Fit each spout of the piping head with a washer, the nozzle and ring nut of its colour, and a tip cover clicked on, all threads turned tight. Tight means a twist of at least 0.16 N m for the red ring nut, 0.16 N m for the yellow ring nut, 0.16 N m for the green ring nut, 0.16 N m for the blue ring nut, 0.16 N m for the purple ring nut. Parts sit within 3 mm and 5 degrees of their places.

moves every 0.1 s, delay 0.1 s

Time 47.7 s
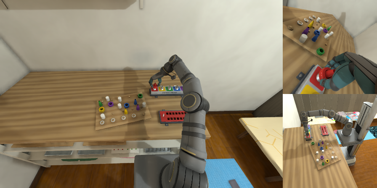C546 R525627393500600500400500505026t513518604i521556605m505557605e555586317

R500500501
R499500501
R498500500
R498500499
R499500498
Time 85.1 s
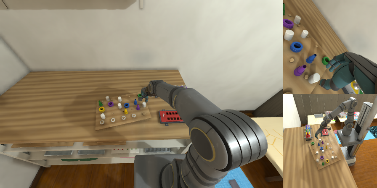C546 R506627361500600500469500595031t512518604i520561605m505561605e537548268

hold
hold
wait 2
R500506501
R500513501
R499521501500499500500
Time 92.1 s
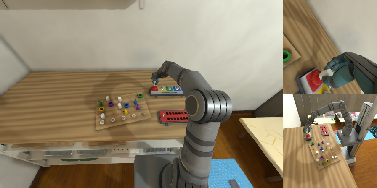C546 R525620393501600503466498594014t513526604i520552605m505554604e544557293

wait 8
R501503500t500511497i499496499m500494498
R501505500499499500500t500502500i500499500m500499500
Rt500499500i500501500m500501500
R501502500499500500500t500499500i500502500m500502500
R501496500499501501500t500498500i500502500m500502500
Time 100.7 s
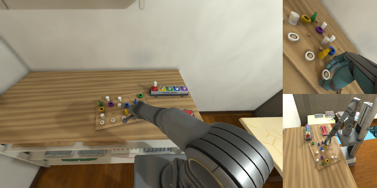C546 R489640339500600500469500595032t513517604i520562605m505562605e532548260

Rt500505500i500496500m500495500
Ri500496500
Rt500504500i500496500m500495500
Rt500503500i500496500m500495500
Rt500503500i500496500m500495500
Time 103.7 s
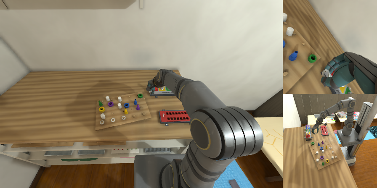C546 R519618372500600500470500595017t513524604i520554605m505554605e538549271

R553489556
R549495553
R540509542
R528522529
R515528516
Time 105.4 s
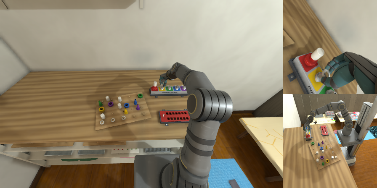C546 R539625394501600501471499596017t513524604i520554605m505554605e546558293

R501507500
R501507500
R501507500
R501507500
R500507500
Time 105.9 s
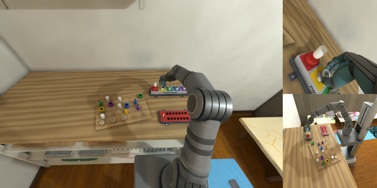C546 R539628394500600502472498596017t513524604i520554605m505554605e546558294

R500507500
R500507500
R501507500
hold
hold
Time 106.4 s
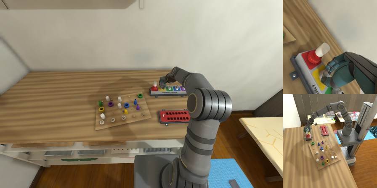C546 R539630394500600502472498596017t513524604i520554605m505554605e546558295

R500500500
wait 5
Rt501508498i500496499m500495498
Rt500503499i500498499m500498499
Rt500499500i500501500m500501500
Rt500499500
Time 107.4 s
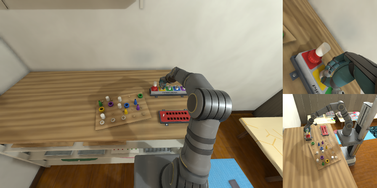C546 R539630394500600502472498596018t513523604i520554605m505554605e546558295

Rt500499500i500502500m500502500
Rt500498500i500503500m500502500
Rt500496500i500505500m500505500
Rt500495500m500505500
Rt500497500
hold
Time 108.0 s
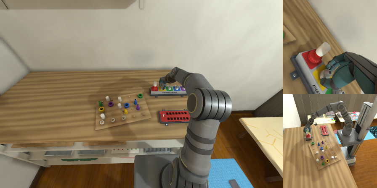C546 R539631394500600502472498596028t513519604i520560605m505560605e546558295

R501499500
R501493500
R500486500m500499500
R500474500
R499463500
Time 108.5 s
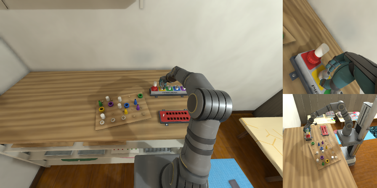C546 R539629394500600502472498596030t513518604i520560605m505560605e546558294

R491457493500499500500
R480457484
R465469473500498500500
R455484465499497500500
R448499461499496500500
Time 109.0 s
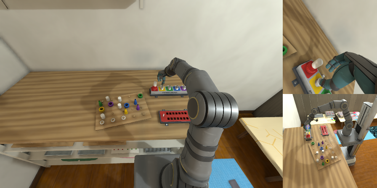C546 R533614389500600502470498596030t513518604i520560605m505560605e543554288

R446508459499496500500
R445513459
R445515458499497500500
R445516458499496500500
R446516458499496500500
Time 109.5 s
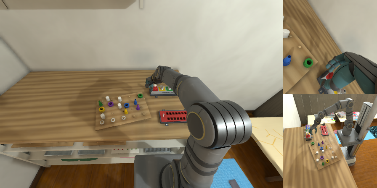C546 R512618373500600501466499594030t513518604i520560605m505560605e538550276

R446515458499496500500
R446515458499496500500
R446515459499496500500
R447515460
R452513464500497500500
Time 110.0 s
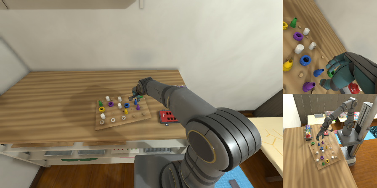C546 R491624358501600500461500592030t513518604i520560605m505560605e535548269

R458511468500497501500
R468508476
R477506482
R485504489499499500500
hold
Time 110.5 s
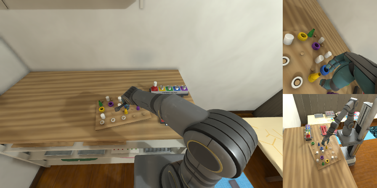C546 R477627347500600501459499591030t513518604i520560605m505560605e534548267

hold
hold
hold
R501500501500502500500
R501500501500505501500
R501500501500510500500
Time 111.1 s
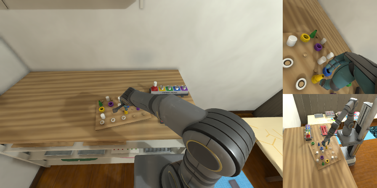C546 R475628346500600500459500591030t513518604i520560605m505560605e533548267

R501500500500514500500
R501499500500518500500
R501499500500521500500
R501499500500523500500
R501499501501524500500
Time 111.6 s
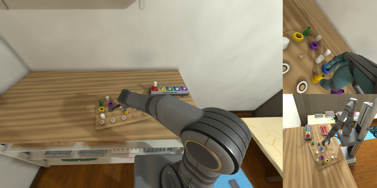C546 R476628346500600499478501598030t513518604i520560605m505560605e533549268

R501499501501525500500
R500499501501525500500
R500499501500525500500
R500500501500524500500
R501500500500524500500
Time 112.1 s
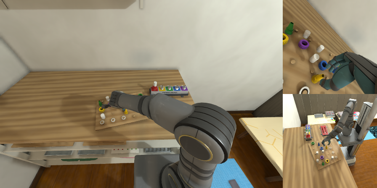C546 R475628346500600500514500599030t513518604i520560605m505560605e529550273

R501500500500524500500
R501500500500525500500
R501499501500525500500
R501500500500524500500
R501500500500523500500
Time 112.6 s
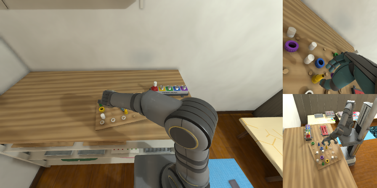C546 R476628346500600500542500591030t513518604i520560605m505560605e526551277

R501500500500521500500
R501500501500518500500
R501500501500514500500
R501500501500510500500
hold
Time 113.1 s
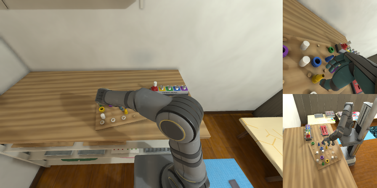C546 R476628346500600500563500578030t513518604i520560605m505560605e522554282

hold
hold
R501499500
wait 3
R501508500
R501516500
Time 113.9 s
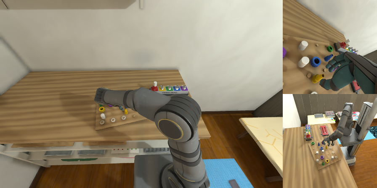C546 R476628346500600500566500575030t513518604i520560605m505560605e522554283

R501525500
R500528500
R500526500
R501520500
R501513500
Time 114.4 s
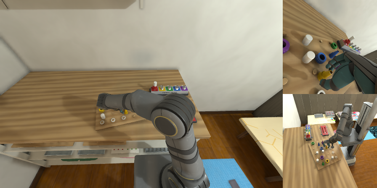C546 R475637346500600500566500575030t513518604i520560605m505560605e520556285

hold
hold
Rt500502500i500498500m500497500
Rt500504500i500495500m500495500
Rt500504500m500495500
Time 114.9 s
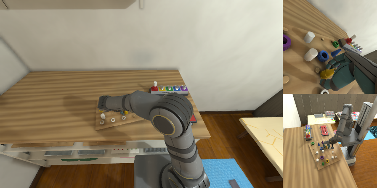C546 R475639346500600500566500575028t513519604i520560605m505559605e519557286

Rt500504500i500495500m500494500
Rt500503500i500495500m500494500
Rt500503500i500495500m500494500
Rt500503500i500495500m500494499
Rt500499500i500495500m500500499
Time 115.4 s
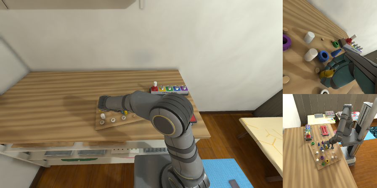C546 R475639346500600500566500575016t513523604i520552605m505551606e519557286

hold
Rt500506499i500498499m500497499
Rt501513497i499497498m500493498
Rt501511498i499499499m500495499
Rt501508498i499498499
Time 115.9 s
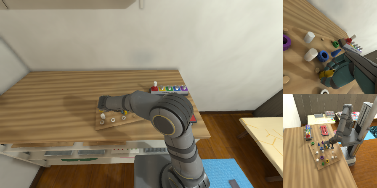C546 R475639346500600500566500575014t513523604i520550605m506549605e519557286

Rt501508498i499497499
Rt501509498i499495499m499495498
Rt501510498m499494498
hold
Rt500510497
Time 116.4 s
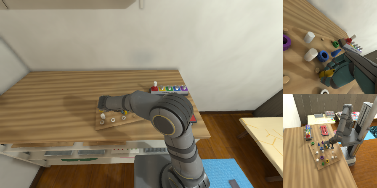C546 R475639346500600500566500575014t513524605i520550606m505549605e519557286

hold
R501498501
R501492501
R502484501
R506473504500499500500
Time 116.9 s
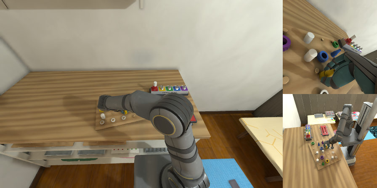C546 R475638346500600500566500575013t513524604i520550606m505549606e519557286

R513466509500497500500
R526465520500492500500
R539468529500487500500
R550474537500484500500
R555478541500482500500
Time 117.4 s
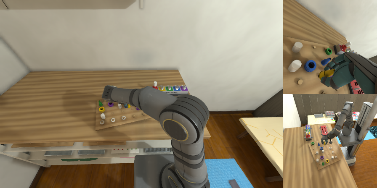C546 R483627352500600500559500581013t513524604i520550606m505549606e524553281

R557482543500481500500
R558483544500481500500i499495498m500494497
R558484544500481500500
R558483544500481500500
R558483544501481500500
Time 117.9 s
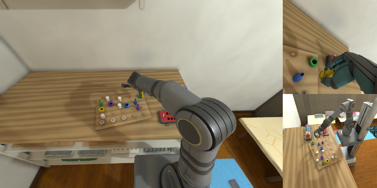C546 R504620368500600499538501593013t513523604i520550605m505549605e532550277

R558483544501481500500
R558484544501480499500
R558485544501480499500
R557490543500481499500
R554497541500482500500t500512497m500494497
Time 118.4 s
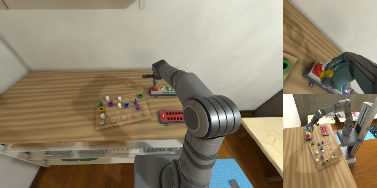C546 R526614384500600499513501599013t513523604i520550605m505549605e538552281

R543510532500483500500t500514496i499495498m500493496
R530522522501485500500e524513522
R516527511501489500500m499493497
R507524505501492500500
R502516501
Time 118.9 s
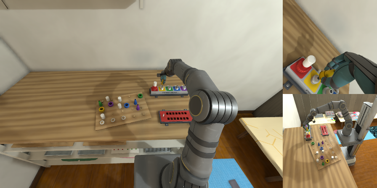C546 R539619394500600499494501600013t512524604i520550605m505549605e546557291

R501508500
hold
hold
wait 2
R500501500
R500502500
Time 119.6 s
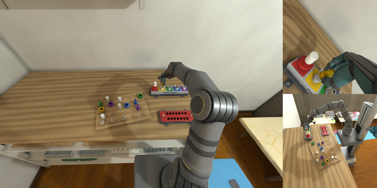C546 R540622394500600500491500600013t512524604i520550605m505549605e548557292

R500504500500500499500
R501505500
R501507500
R500507500
R500507500
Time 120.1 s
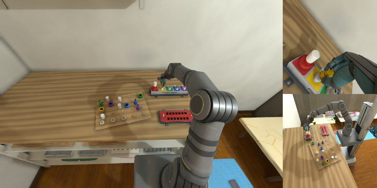C546 R540624394501600500491501600013t512524604i520550605m505549605e548558293

R500507500
R500507500
R500508500
R500506500
hold
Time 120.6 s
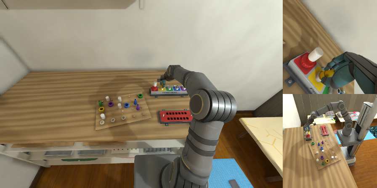C546 R540627394501600500491501600013t512524604i520550605m505549605e548558293

R500500500
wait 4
R501500500
Rt501512497
Rt500505499i500498500m500497499
R501500501500499500500t500499500i500501500m500501500
R501499501t500499500i500501500
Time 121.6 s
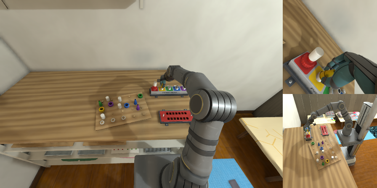C546 R540627394501600500491500600013t512523604i520550605m505549605e548558293

R501499501500498500500t500501500i500499500m500499500
R500493500t500501500i500500499m500500499
R500486500t500499500i500502500m500502500
R499474499t500492500i500511500m500512500
R496463498t500485499i500518500m500520499
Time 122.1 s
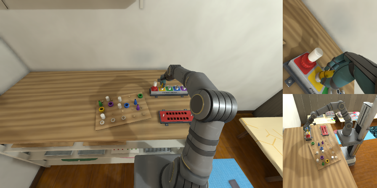C546 R540626394501600500489500599017t512521605i520551605m505550605e548558293

R482462492500496500500t500488500i500514500m500516500
R463469484500490501500t500495500i500507500m500508500
R446482477500485501500
R437495473500482500500t501502500
R433504472500481500500
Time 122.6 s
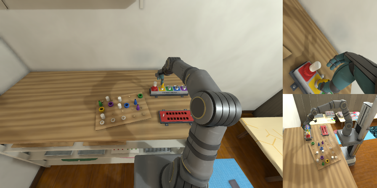C546 R529614390501600500479500598045t512510604i520567605m505568605e545554287

R432509471500480500500
R432511471499480501500
R431512471499480501500
R432511471499480501500
R432511471500480500500
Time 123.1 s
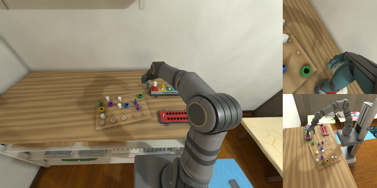C546 R505616380501600500457500590043t513511604i520567605m505568605e541553285

R432511471500480500500
R432511471500480500500
R432511471500480501500
R432511471500480501500
R432511471500480501500
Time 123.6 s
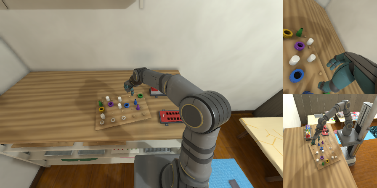C546 R479621369501600500435501576043t513511604i520567605m505568605e537554286

R432511470499480501500
R432511471499480501500
R434510472500480501500
R440509474500482501500
R448508477500484501500
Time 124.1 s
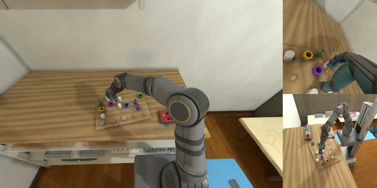C546 R453625358501600500417501556043t513511604i520567605m505568605e531558294

R459506482500488500500
R470505487500491500500
R481503492
hold
hold
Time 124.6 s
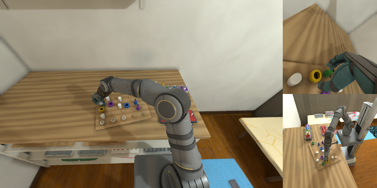C546 R437628351501600500409501542043t513511604i520567605m505568605e524563298

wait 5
R502499501
hold
hold
R501499500
hold
hold
R501508500
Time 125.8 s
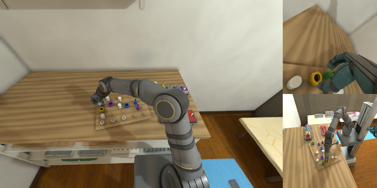C546 R436628351500600500409500542043t513511604i520567605m505568605e523563299

R501517500
R502526500
R502530500
R501528500
R501522500
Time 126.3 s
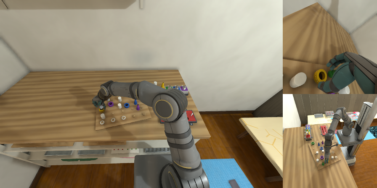C546 R436635351500600500409500542043t513511604i520567605m505568605e523564300

R501513500
R501507500
hold
Rt500503500i500497500m500497500
Rt500505500i500495500m500495500
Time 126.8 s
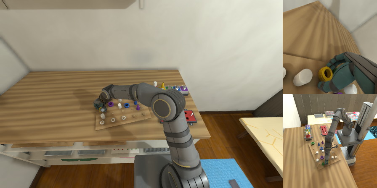C546 R436640351500600500409500541043t513511604i520567605m505568605e522566301

Ri500495500
Rt500504500i500495500m500495500
Rt500504500i500495500m500495500
Rt500504500i500495500m500495500
Rt500504500i500495500m501495500
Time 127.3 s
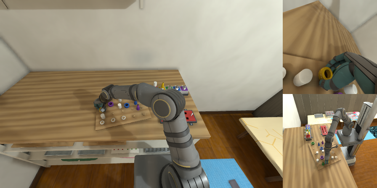C546 R436640351500600500409500542031t513517604i520560605m505560605e522566301

Rt499500500i500499500m501500500
Rt500509498i499496499m500497499
Rt501519495i499492498m499493497
Rt503526492i498488496m499489495
Rt503523493m500489496
